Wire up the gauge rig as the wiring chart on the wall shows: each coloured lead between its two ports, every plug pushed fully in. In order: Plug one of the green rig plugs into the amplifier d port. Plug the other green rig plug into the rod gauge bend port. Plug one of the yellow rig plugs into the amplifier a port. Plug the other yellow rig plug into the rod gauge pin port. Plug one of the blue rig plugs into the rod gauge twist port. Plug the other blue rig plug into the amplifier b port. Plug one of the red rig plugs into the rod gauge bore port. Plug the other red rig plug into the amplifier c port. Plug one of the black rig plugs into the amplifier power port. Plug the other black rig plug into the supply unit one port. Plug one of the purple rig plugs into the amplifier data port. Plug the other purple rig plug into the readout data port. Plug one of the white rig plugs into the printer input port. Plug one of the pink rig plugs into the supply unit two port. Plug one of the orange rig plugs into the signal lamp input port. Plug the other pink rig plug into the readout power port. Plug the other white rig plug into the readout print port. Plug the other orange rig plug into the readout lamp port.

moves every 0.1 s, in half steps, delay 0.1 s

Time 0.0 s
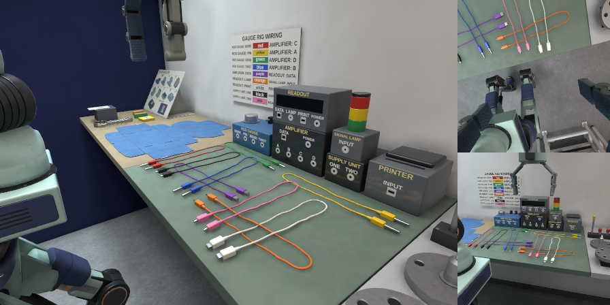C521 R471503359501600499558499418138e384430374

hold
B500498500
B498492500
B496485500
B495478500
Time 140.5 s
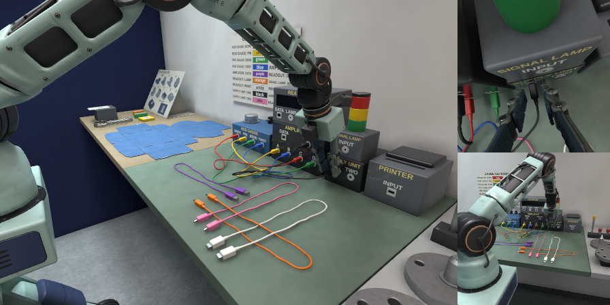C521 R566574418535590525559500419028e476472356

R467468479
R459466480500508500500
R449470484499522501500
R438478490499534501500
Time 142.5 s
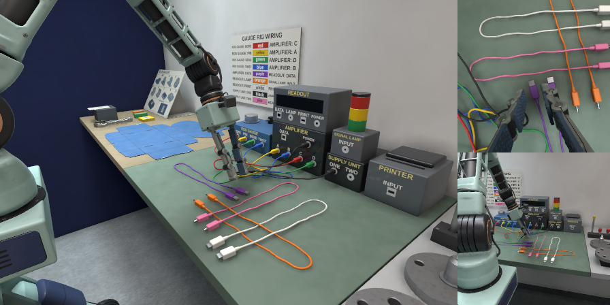C521 R504572413531591471431500427028e433450392

R501510501504496504500
R504522501509494508500
R507534498510494510500
R504538498509494508500
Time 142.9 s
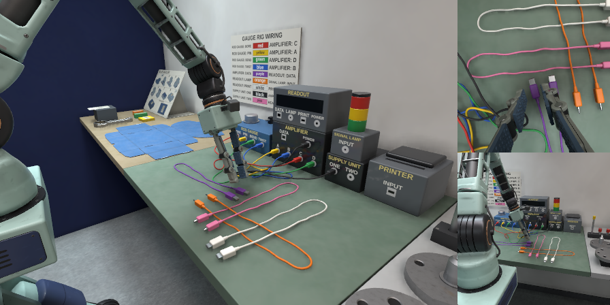C521 R504577413527593476434500425028e436451391

R500534500
R500524500501498501500
R500512500
hold
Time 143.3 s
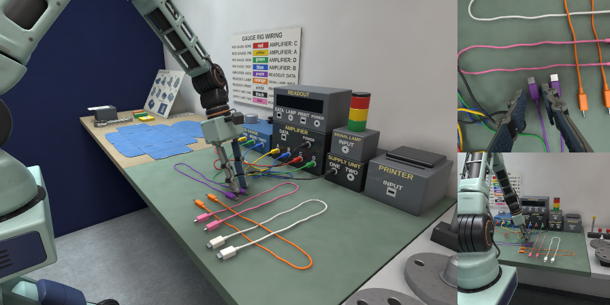C521 R504582413526594478435500424028e439453392

hold
R500500500500500500472
hold
hold
hold
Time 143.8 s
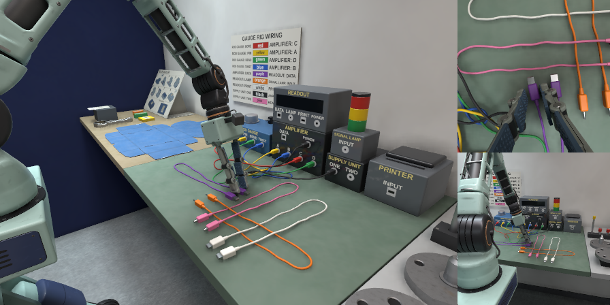C521 R504582413526594478435500424016e439453392

hold
hold
R500490500
R501476501
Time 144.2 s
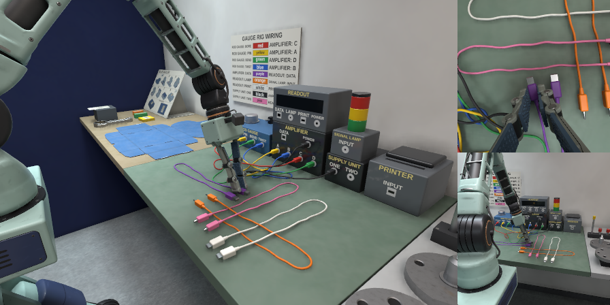C521 R504582413526594478435500424015e439452392

R500464500
R500464500
R500474500
R501488501
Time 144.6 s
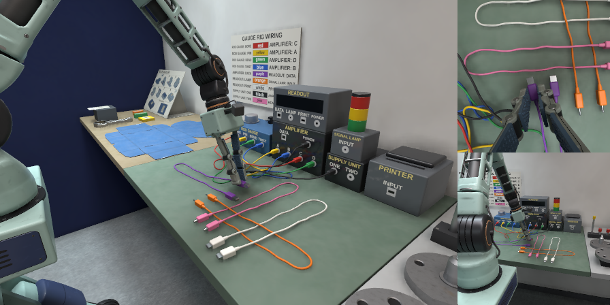C521 R504575413526594478435500424015e436449389

hold
R500500500
hold
R501492501500496500500
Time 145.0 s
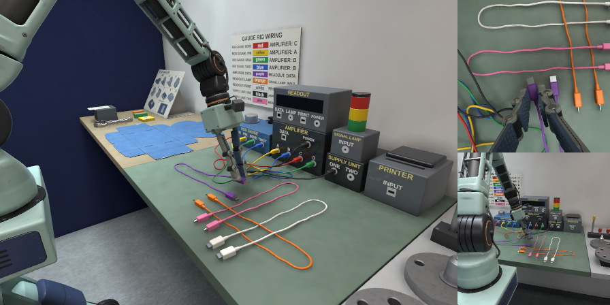C521 R505574413526594478435500424015e436449388

R502476504500490500500
R506454508501480501500
R509432514501470501500
R518424528500456500500
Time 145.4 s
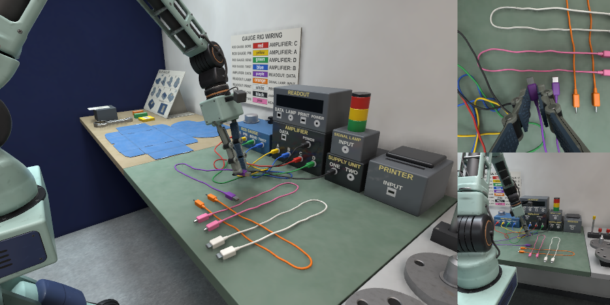C521 R506565415528594483447500415015e433445383

R529428547500440500500
R542448568500432500500
R553466584503428500500
R553482589503428500500
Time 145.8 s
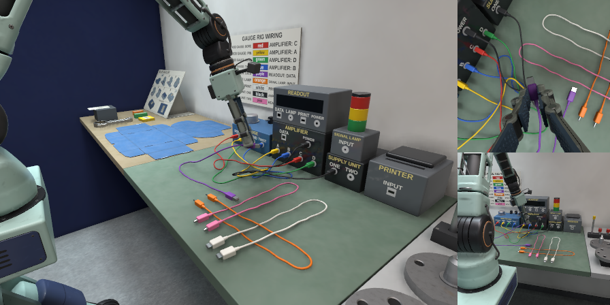C521 R514553428533594497493500400015e436444378

R554484591503426500500
R554490585503432500500e565536496
R555502581503438500500e572546500
R551522565503450500500
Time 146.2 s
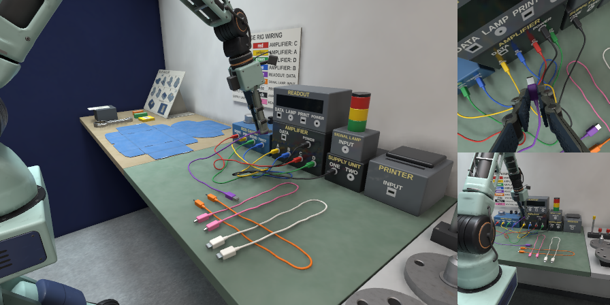C521 R526551447529595514543500409015e450452379

R541540547503468500500
R532546530503482497500
R522540518
R513524510501498499500
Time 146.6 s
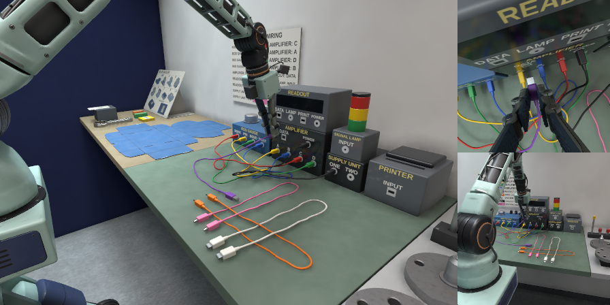C521 R533559455527594519557500418015e458461382

hold
R500504500
hold
R500500500
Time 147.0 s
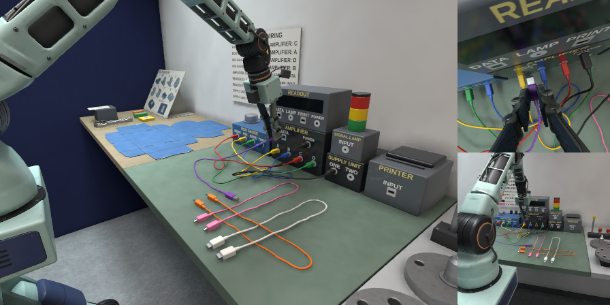C521 R534561455527594519557501418015e459462382

R501500501
R504500504
R506502506499498501500
R507502504
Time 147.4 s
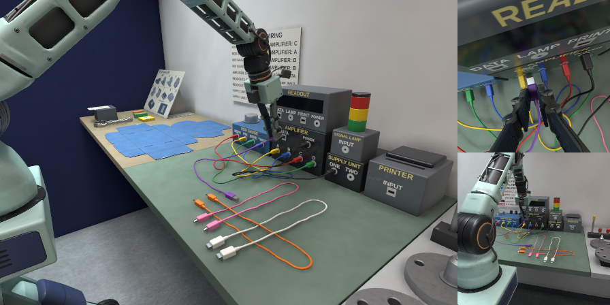C521 R535561456527594519557500418015e460463383

R507502504
R507500507
R507500507499500501500
R509500505
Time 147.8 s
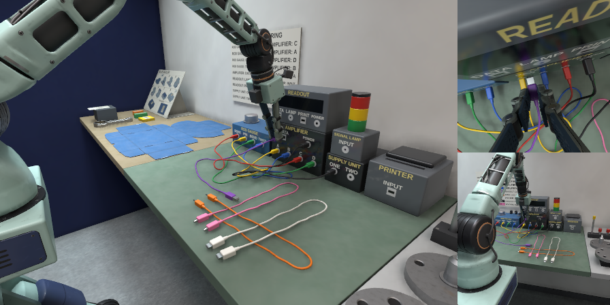C521 R536561457526595519558500418015e461465384

R510500507
R509500508
R507500507
R510500507
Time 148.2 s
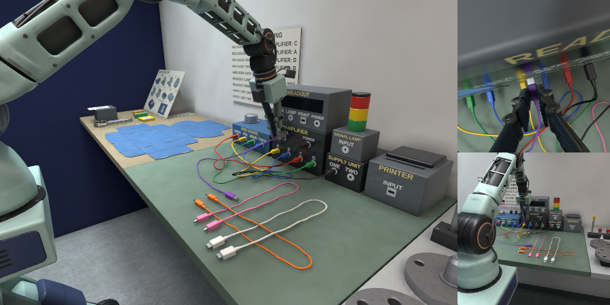C521 R538561458525595518557500418015e462468385

R511502508
R513502510
R514502511
R517502511
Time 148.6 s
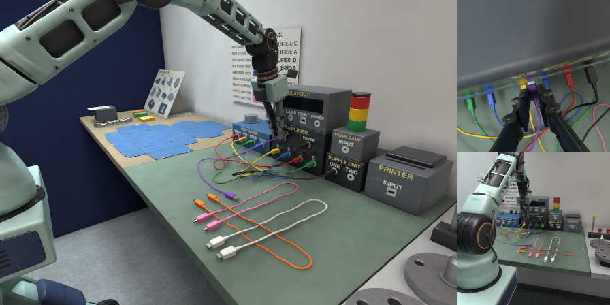C521 R539561459525595518557500418015e464470387

R517502511
R519502512
R522502515
R503504503500500500500
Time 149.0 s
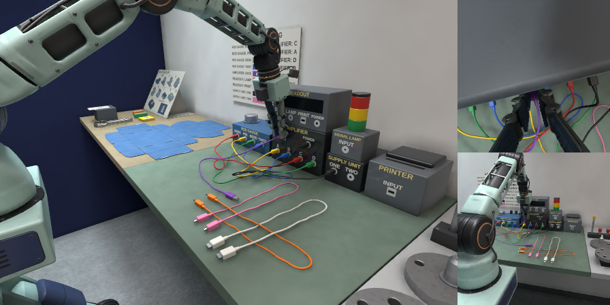C521 R540561460523596517557500418015e465472388

R501502501503500497500
hold
R504502501
hold
